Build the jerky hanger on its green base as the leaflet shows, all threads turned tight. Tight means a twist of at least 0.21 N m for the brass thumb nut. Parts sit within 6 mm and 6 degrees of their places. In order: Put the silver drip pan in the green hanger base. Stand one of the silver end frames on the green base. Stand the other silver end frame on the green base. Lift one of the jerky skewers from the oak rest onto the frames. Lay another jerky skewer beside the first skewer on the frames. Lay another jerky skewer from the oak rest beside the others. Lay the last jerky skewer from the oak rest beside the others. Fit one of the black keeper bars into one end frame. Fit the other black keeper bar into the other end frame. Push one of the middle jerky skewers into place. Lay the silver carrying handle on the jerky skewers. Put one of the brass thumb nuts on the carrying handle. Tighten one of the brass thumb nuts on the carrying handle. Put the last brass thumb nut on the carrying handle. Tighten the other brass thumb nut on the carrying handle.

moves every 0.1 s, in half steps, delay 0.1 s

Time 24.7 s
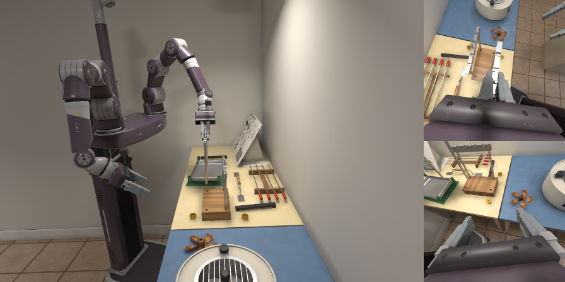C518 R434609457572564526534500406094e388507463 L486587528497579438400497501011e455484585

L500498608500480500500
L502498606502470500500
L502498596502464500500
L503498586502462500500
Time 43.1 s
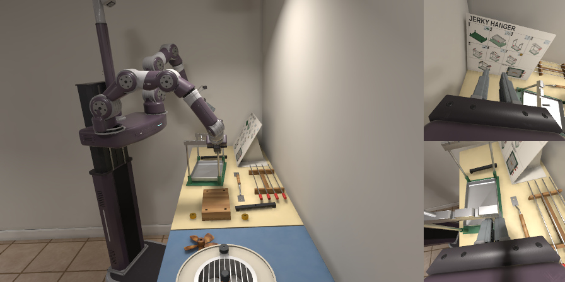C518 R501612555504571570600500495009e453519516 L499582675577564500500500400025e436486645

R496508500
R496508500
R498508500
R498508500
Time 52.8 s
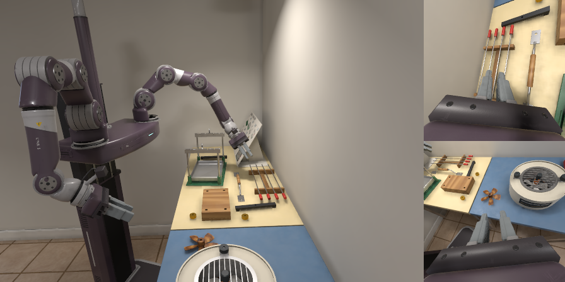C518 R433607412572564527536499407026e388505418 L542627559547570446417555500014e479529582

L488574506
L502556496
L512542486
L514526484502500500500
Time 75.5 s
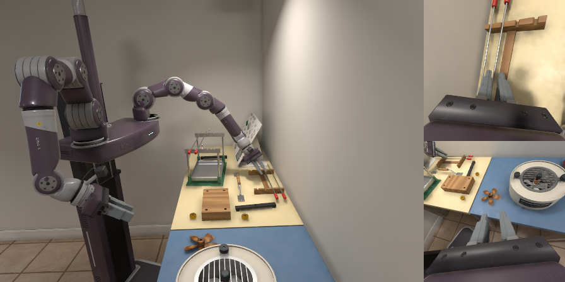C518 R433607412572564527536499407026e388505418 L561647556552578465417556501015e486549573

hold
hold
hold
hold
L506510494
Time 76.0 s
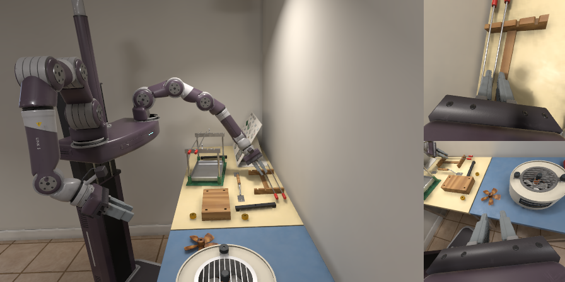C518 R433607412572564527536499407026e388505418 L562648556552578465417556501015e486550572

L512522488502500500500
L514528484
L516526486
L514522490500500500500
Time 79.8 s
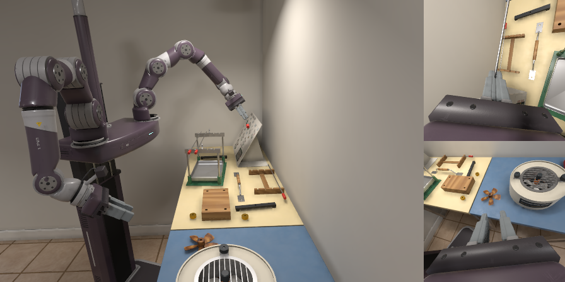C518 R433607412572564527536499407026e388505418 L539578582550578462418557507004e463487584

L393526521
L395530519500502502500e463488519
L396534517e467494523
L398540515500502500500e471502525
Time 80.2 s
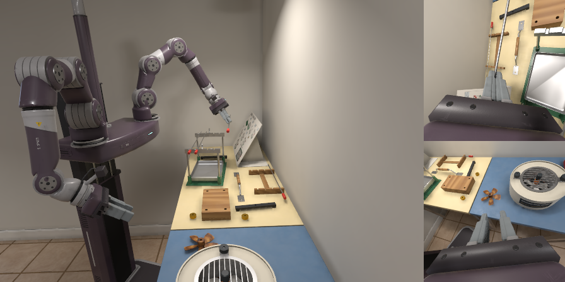C518 R433607412572564527536499407026e388505418 L517584586549578461418556508004e454484588

L402548513500502500500
L416554510498502502500
L428558508
L450558503500502502500
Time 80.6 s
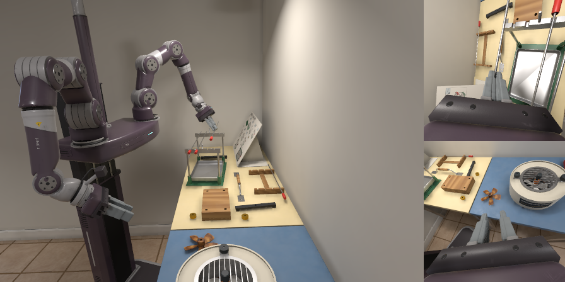C518 R433607412572564527536499407026e388505418 L498595589549577460418556509004e448486594

L472552503
L486540500
L494526500
L498512500
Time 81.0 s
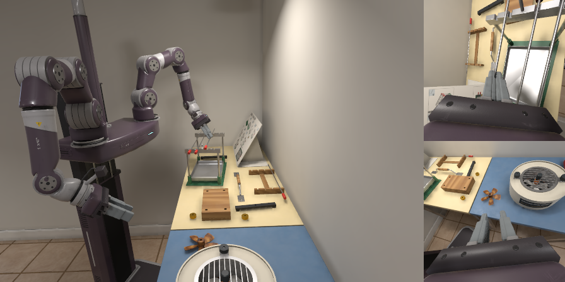C518 R433607412572564527536499407026e388505418 L492605589548578460418556510004e449494599

hold
hold
hold
hold
L500506506
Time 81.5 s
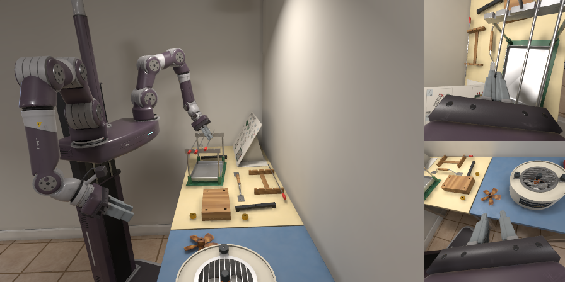C518 R433607412572564527536499407026e388505418 L492606589548578460418556510004e450495600

L502512510500498500500
L502510508
L500506504
L498506500
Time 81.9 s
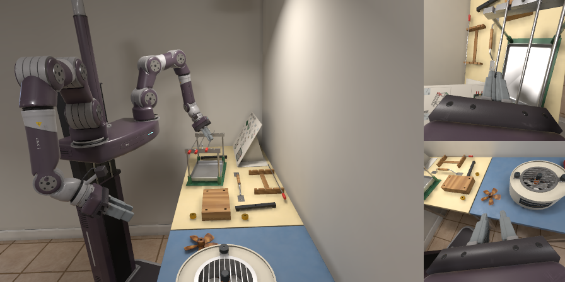C518 R433607412572564527536499407026e388505418 L493608591548578460417556509004e451497601

L498506498
L498504498
L498504500
L498504502
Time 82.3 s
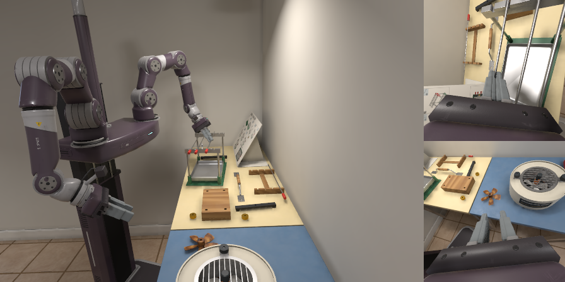C518 R433607412572564527536499407026e388505418 L493610590548578460417556509004e451498601

L500502502
L500500500500500500500
hold
hold
L500500500500500500511
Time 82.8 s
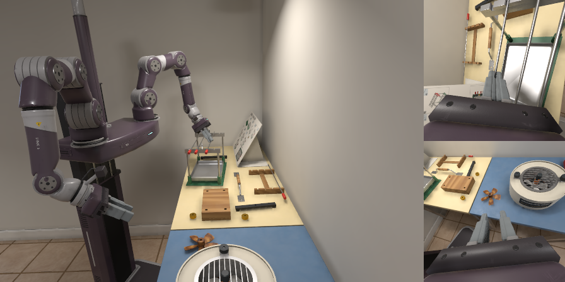C518 R433607412572564527536499407026e388505418 L493610590548578461418556510004e451499601

hold
hold
hold
L496496502
L488484508
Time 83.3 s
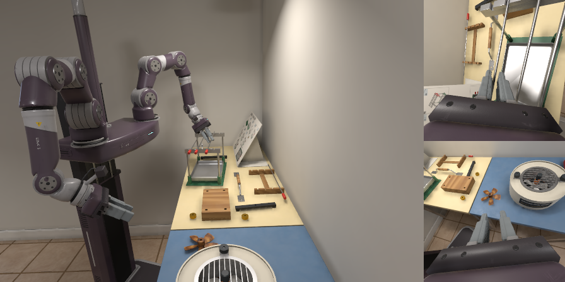C518 R433607412572564527536499407026e388505418 L493611590548578461418556510015e451499601

L482468517
L477448527
L485438532
L531454517498502504500
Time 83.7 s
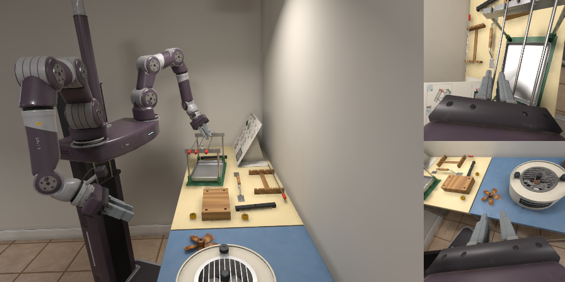C518 R433607412572564527536499407026e388505418 L490604594549578461418556510015e447493601

L578480496498502506500
L601498479500500506500
L605504469502500504500
L603508461502498502500
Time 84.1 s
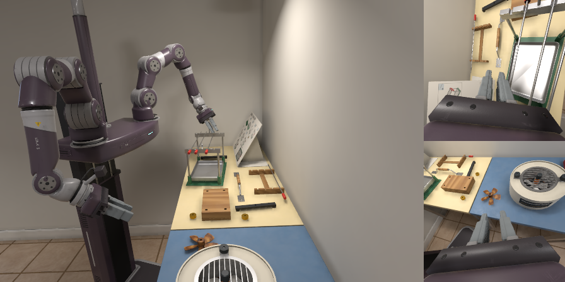C518 R433607412572564527536499407026e388505418 L502598594546580461416553510015e452490598

L597512457502498502500
L595518455
L595524455502496500500
L591534453
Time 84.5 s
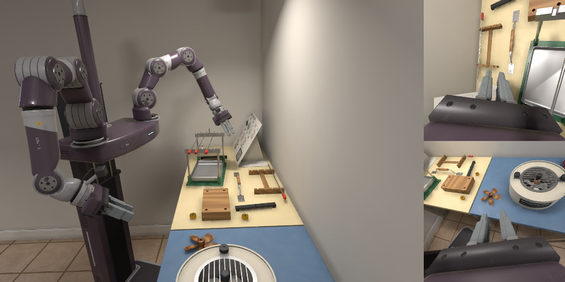C518 R433607412572564527536499407026e388505418 L524601585543582462414550510015e465496591

L585544454500494498500
L579554454500494496500
L575562456500494496500
L567568458500494494500
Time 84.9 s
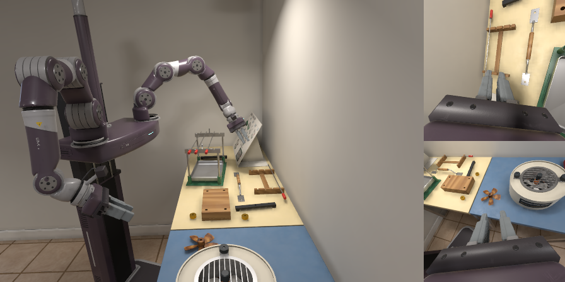C518 R433607412572564527536499407026e388505418 L543611575544582464414550508015e478508585

L563574456500494494500
L559578458500494494500
L557580460498494492500
L551576464498494492500
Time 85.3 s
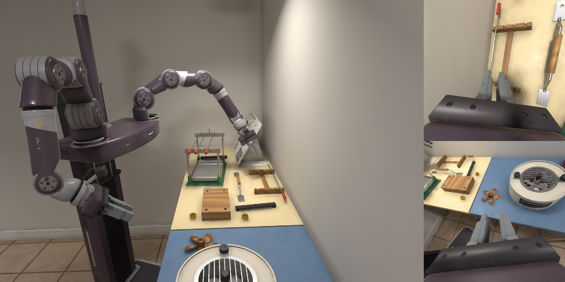C518 R433607412572564527536499407026e388505418 L557627565547581465415552505015e487527578

L547572467498496494500
L539558473498496494500
L529546479
L522534485
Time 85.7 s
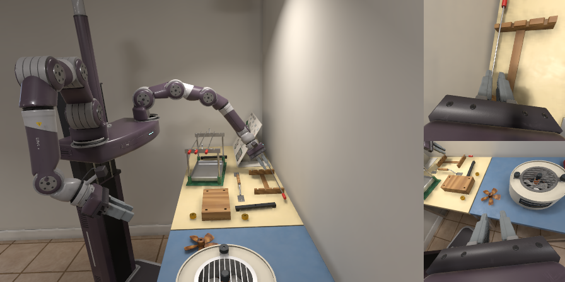C518 R433607412572564527536499407026e388505418 L567643558551579465416555501015e490547574

L516522492
L508510496
hold
hold
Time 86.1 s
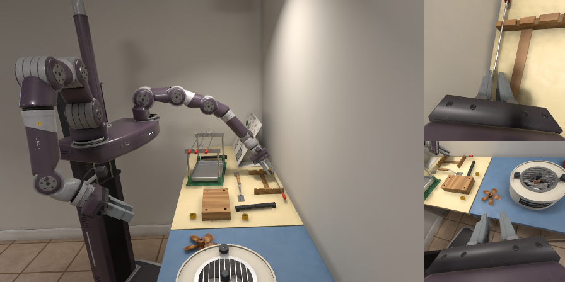C518 R433607412572564527536499407026e388505418 L571648556552578465417555501015e490555572

hold
hold
L504508492
L512518484502502498500
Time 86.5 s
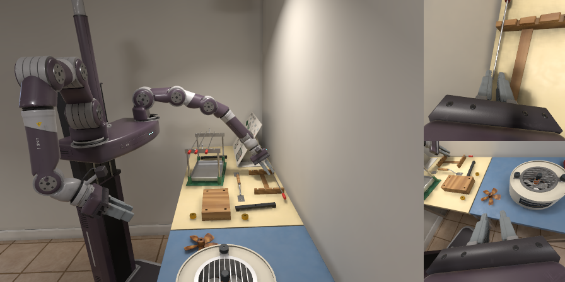C518 R433607412572564527536499407026e388505418 L571648556552578465417556500015e490556572

L518526483
L520526485
L514522490
L508514494
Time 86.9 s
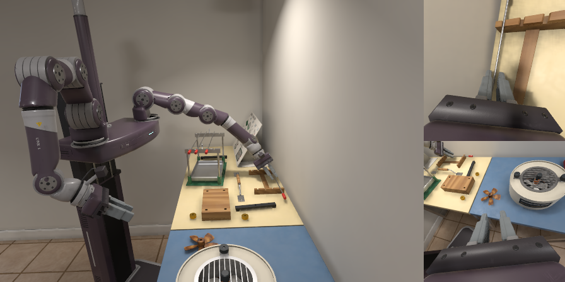C518 R433607412572564527536499407026e388505418 L575654552552578465417556502015e489567569

L502506498
hold
hold
hold
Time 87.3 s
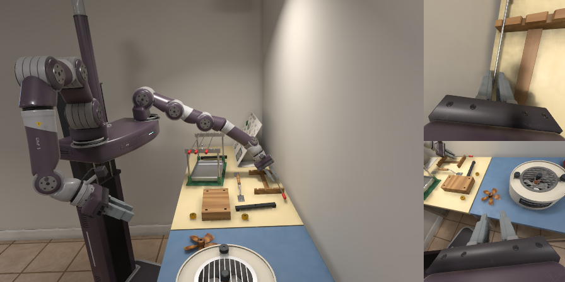C518 R433607412572564527536499407026e388505418 L576655551552578466417556502015e485576569

hold
L498498502500500500485
hold
hold
hold
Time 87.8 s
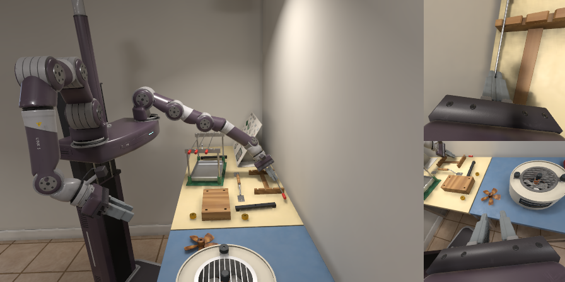C518 R433607412572564527536499407026e388505418 L576655551552578466417556502004e485577569

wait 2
L500480500
L500458500
L498430502500502500500
L494414506
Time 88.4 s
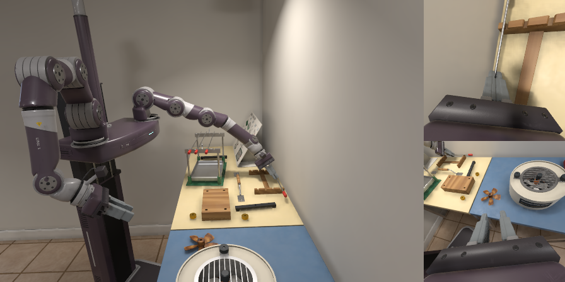C518 R433607412572564527536499407026e388505418 L576651551553578466418557502004e489567569

L494396510498504502500
L494390510
L492388512500504502500e490406508
L492390516500504502500
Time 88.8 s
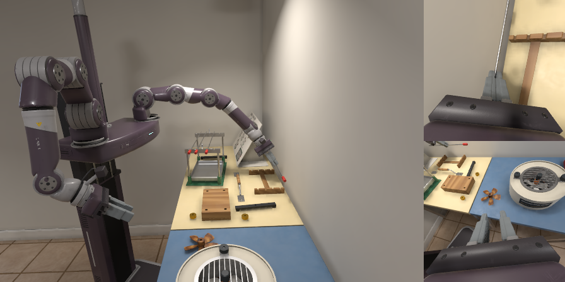C518 R433607412572564527536499407026e388505418 L576632553552578464418557503004e492543571

L491392518
L489392520498504502500
L483392523
L477394525500504500500
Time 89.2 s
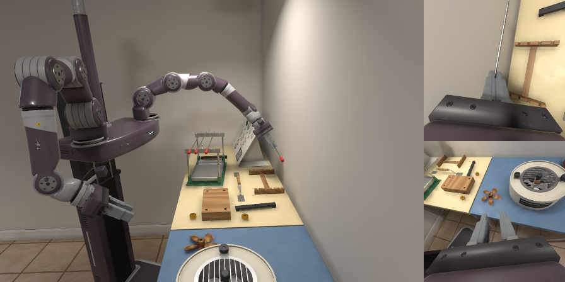C518 R433607412572564527536499407026e388505418 L575612556551578464418556504004e489523573

L469396529500506500500
L461402533
L445414540498504502500
L431430542
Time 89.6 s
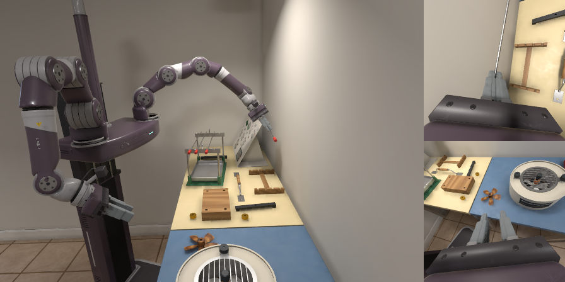C518 R433607412572564527536499407026e388505418 L568587563551577462418557507004e481505576

L417450546500504502500
L407468547
L401486547500504502500
L401502543
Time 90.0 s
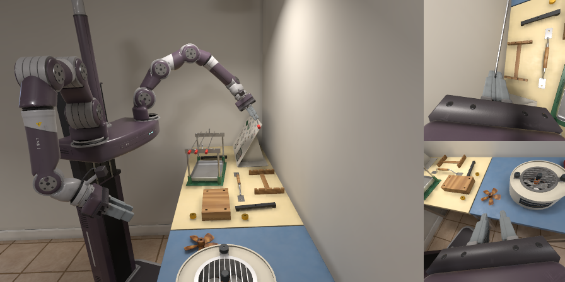C518 R433607412572564527536499407026e388505418 L551576572550577461418557509004e469491580

L399516539
L399524535
L401532531
L401538529
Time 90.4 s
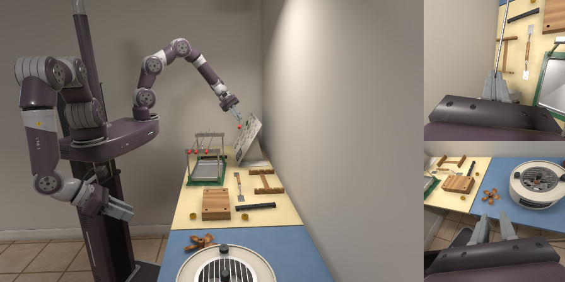C518 R433607412572564527536499407026e388505418 L530579580549578460418557510004e458485584

L405546527
L411554523
L424562518
L440566514
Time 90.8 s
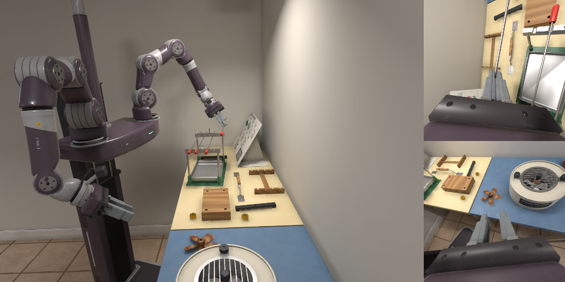C518 R433607412572564527536499407026e388505418 L510589586549578460418557510004e451486589

L460564509
L480556505
L492542502
L496526502
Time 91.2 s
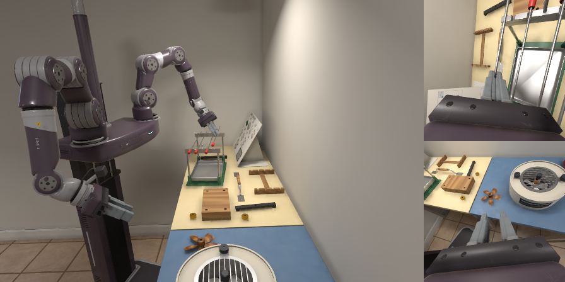C518 R433607412572564527536499407026e388505418 L501602588548578460418556510004e452494595

L496512500
L498502500
hold
L500498500498500500500
